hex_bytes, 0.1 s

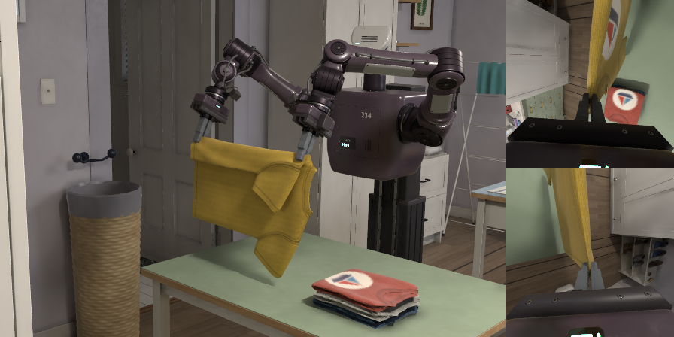R -150 293 1974, -32 89 -33, -62 -46 -64, 4. L 126 293 1704, -32 89 -34, 62 46 64, 4. Base. Camera 1455, 0 19 98, 100 -1 0

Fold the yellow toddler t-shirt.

800800800800800800F69800800800800800800F65800800800
